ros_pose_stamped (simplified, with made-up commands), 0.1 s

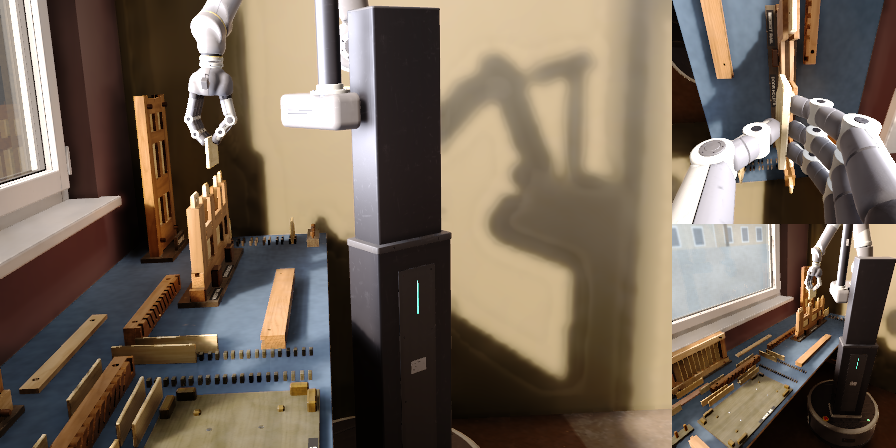R 331 282 402, 6 7 -100, 59 80 9, 4, tips 0 -15 176, 30 12 178, 0 13 178, -30 12 178. Base. Camera -1325 980 529, 82 -53 -21, -55 -83 -4
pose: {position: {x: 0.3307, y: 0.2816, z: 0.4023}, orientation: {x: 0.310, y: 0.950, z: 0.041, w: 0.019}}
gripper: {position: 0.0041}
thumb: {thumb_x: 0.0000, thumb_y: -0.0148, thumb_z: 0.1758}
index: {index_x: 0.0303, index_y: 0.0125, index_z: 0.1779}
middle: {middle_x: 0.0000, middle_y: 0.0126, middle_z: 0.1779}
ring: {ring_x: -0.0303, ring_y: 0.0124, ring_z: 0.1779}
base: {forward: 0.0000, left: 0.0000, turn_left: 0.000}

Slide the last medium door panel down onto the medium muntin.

pose: {position: {x: 0.3074, y: 0.3205, z: 0.3872}, orientation: {x: 0.290, y: 0.956, z: 0.034, w: 0.012}}
gripper: {position: 0.0000}
thumb: {thumb_x: 0.0000, thumb_y: -0.0039, thumb_z: 0.1705}
index: {index_x: 0.0303, index_y: 0.0058, index_z: 0.1752}
middle: {middle_x: 0.0000, middle_y: 0.0068, middle_z: 0.1759}
ring: {ring_x: -0.0303, ring_y: 0.0061, ring_z: 0.1755}
